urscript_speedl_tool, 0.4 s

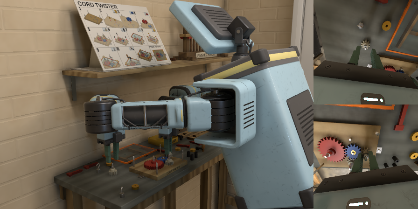R 45 484 1318, 0 100 2, 38 -1 93, 19. L -185 473 1209, 0 100 0, 63 0 78, 31. Base. Camera 540, 0 21 98, 100 1 0

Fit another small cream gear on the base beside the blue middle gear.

speedl(in_tool([0.001, 0.014, 0.001, 0.02, 0.01, 0.11]), a=5) # right
rq_move(255) # right
speedl(in_tool([0.000, 0.000, 0.000, 0.00, 0.00, 0.00]), a=5) # left
rq_move(183) # left
set_base([0.000, 0.000, 0.000])
